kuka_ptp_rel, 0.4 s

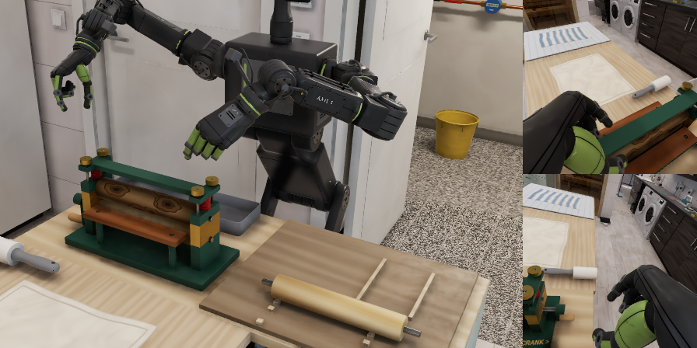R joints -20 117 31 110 88 -51 74, 511 -325 1136, 22 32 -92, 91 -42 7, 26, tips 15 19 124, 15 76 125, 6 43 75, -10 40 67, -21 39 60. L joints 92 35 -67 77 93 -67 41, 597 82 1134, -15 -54 -83, -98 22 3, 26, tips 15 -18 124, 15 -76 125, 6 -43 74, -10 -40 66, -21 -39 60. Torso joints 401. Base. Camera 1625 722 1648, -82 -39 -42, -45 89 3

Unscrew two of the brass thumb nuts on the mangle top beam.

R: PTP_REL {A1 -15.41, A2 17.06, A3 7.25, A4 -5.86, A5 -13.83, A6 7.02, A7 41.21}
R: GRIP(13.8)
R: SET_thumb({thumb_x 0.0, thumb_y 6.3, thumb_z -1.0})
R: SET_index({index_x 0.2, index_y -4.3, index_z -1.0})
R: SET_middle({middle_x 0.0, middle_y -0.4, middle_z -2.5})
R: SET_ring({ring_x 0.1, ring_y -0.1, ring_z -0.8})
R: SET_little({little_x -0.5, little_y -0.1, little_z -0.6})
L: PTP_REL {A1 -5.31, A2 -4.60, A3 5.56, A4 -19.35, A5 10.34, A6 0.57, A7 -19.57}
L: GRIP(13.8)
L: SET_thumb({thumb_x -0.1, thumb_y -6.3, thumb_z -1.0})
L: SET_index({index_x 0.1, index_y 4.4, index_z -1.0})
L: SET_middle({middle_x 0.0, middle_y -0.9, middle_z 0.0})
L: SET_ring({ring_x 0.0, ring_y 0.0, ring_z -0.9})
L: SET_little({little_x -0.1, little_y 0.1, little_z -1.1})
